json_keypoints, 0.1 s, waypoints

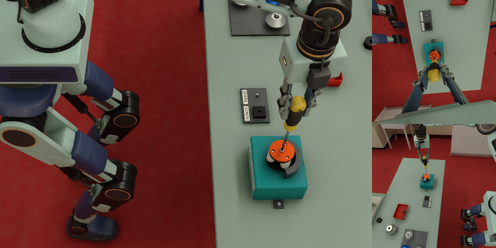R 557 -278 1050, 0 0 -100, 98 18 0, 31. Base. Camera 337 -857 1891, 1 54 -84, 100 0 1
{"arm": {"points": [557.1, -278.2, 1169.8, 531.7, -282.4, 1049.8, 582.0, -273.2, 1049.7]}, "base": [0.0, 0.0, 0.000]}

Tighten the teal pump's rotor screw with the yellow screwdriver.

{"arm": {"points": [556.2, -274.2, 1165.8, 539.8, -258.6, 1046.0, 569.9, -289.0, 1045.6]}, "base": [-0.4, 0.2, 0.000]}
